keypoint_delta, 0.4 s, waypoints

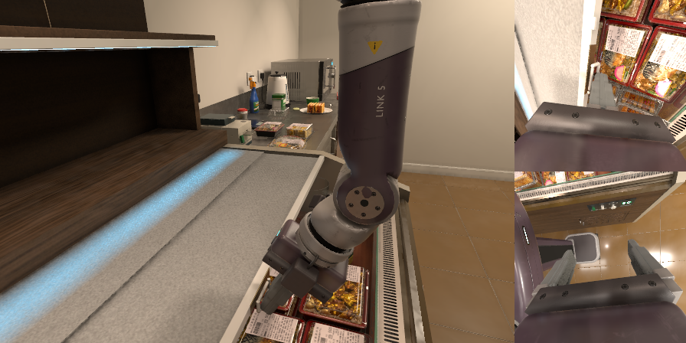R 583 77 443, -42 90 10, 28 2 96, 94. L 9 341 351, -47 86 18, 81 50 -29, 0. Camera 544, -1 37 93, 100 3 0

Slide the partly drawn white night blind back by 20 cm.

R501500499 L421500529499499500499499500
